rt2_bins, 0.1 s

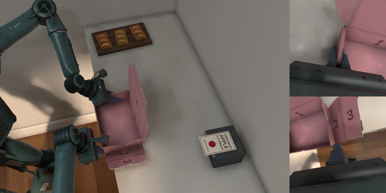R 410 -136 940, 39 14 -91, 1 -99 -15, 0. L 517 122 880, 70 1 -71, 1 -100 -1, 10. Base. Camera 438 -666 1932, 15 58 -80, 97 -26 -1

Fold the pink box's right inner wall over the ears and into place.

0 125 124 113 136 114 122 255 128 128 128 128 128 128 253 128 128 128
